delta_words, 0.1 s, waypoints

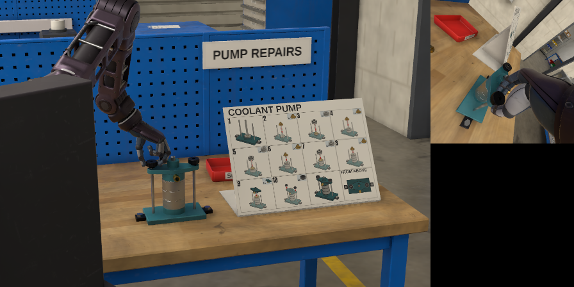R -164 553 1629, 0 100 1, 99 0 15, 28, tips 12 17 105, 20 56 106, 6 58 105, -8 34 56, -18 33 50. Base. Camera 712, 0 30 96, 100 0 0

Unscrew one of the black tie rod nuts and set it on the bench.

R left 1 down 1 cw 27 close 19t502518495i499494497m499495497r499500499l500500498 B500500500
